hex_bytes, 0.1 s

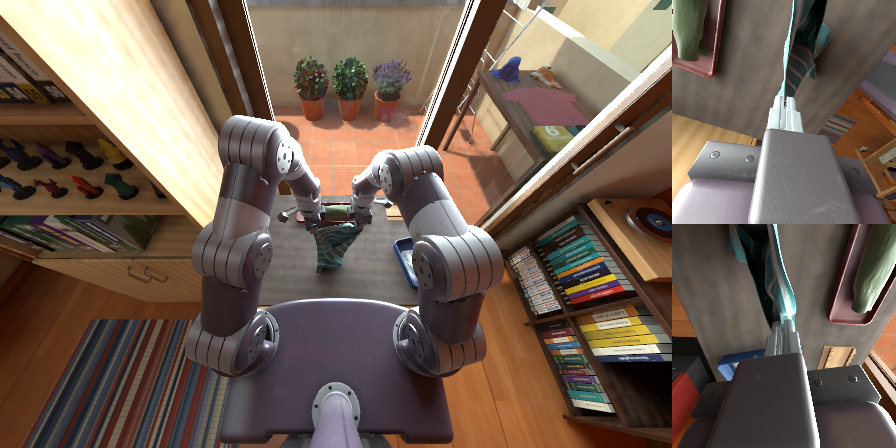R 85 719 452, 0 100 0, -23 0 97, 3. L -81 688 415, 0 100 0, 23 0 -97, 2. Base. Head 0 57. Camera 895, 0 84 54, 100 0 0

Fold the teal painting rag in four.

7EB81A79C80B80B837F878037BC7A77FF800837F77800800800800800
